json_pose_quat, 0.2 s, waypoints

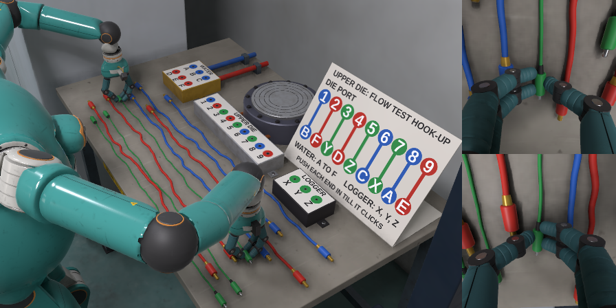R 423 -384 878, 1 0 -100, 100 1 1, 5, tips 0 -13 144, 12 9 145, -12 9 146. L 422 396 877, 0 0 -100, -100 1 0, 7, tips 0 13 144, 12 -11 146, -12 -10 145. Base. Camera -18 -1030 1830, 40 65 -64, 85 -53 0
{"right": {"position": [0.423, -0.384, 0.878], "rotation": [0.004, 0.704, 0.710, 0.003], "gripper": 0.005, "thumb": [0.000, -0.013, 0.144], "index": [0.012, 0.009, 0.145], "middle": [-0.012, 0.009, 0.146]}, "left": {"position": [0.422, 0.396, 0.877], "rotation": [0.002, -0.702, 0.712, 0.000], "gripper": 0.007, "thumb": [0.000, 0.013, 0.144], "index": [0.012, -0.011, 0.146], "middle": [-0.012, -0.010, 0.145]}, "base": [0.000, 0.000, 0.000]}

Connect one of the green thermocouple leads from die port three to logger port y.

{"right": {"position": [0.426, -0.382, 0.906], "rotation": [0.003, 0.707, 0.707, 0.007], "gripper": 0.000, "thumb": [0.000, 0.011, 0.131], "index": [0.012, -0.010, 0.136], "middle": [-0.012, -0.009, 0.137]}, "left": {"position": [0.424, 0.392, 0.904], "rotation": [-0.002, -0.702, 0.712, -0.001], "gripper": 0.000, "thumb": [0.000, -0.012, 0.129], "index": [0.012, 0.009, 0.136], "middle": [-0.012, 0.010, 0.136]}}
